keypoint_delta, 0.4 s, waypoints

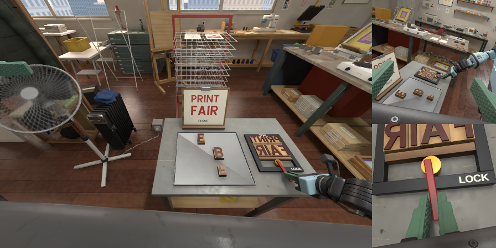R 429 512 213, -7 80 60, 99 -1 12, 12. L -277 87 169, 95 7 30, 30 1 -95, 110. Base. Camera 544, 0 71 71, 100 0 0

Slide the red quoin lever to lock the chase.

R539501510465500482452500496 L500500500 B500500500
